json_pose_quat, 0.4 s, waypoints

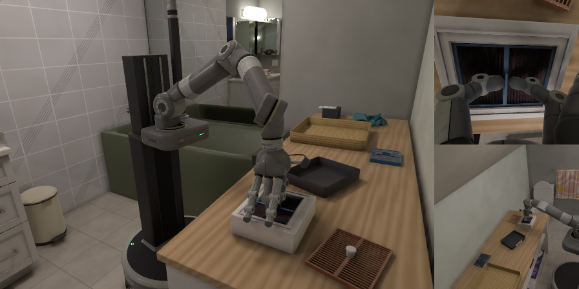R 724 -150 64, 13 -6 -99, 17 -98 8, 8, tips 0 -17 157, 30 124 158, 0 15 160, -30 125 157. Base. Camera 1095 -786 509, -65 69 -33, 73 68 -3
{"arm": {"position": [0.724, -0.150, 0.064], "rotation": [0.034, 0.994, 0.087, 0.063], "gripper": 0.008, "thumb": [0.000, -0.017, 0.157], "index": [0.030, 0.124, 0.158], "middle": [0.000, 0.015, 0.160], "ring": [-0.030, 0.125, 0.157]}, "base": [0.000, 0.000, 0.000]}

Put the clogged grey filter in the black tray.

{"arm": {"position": [0.724, -0.151, 0.063], "rotation": [0.035, 0.994, 0.087, 0.063], "gripper": 0.000, "thumb": [0.000, -0.013, 0.157], "index": [0.030, 0.125, 0.158], "middle": [0.000, 0.008, 0.160]}}
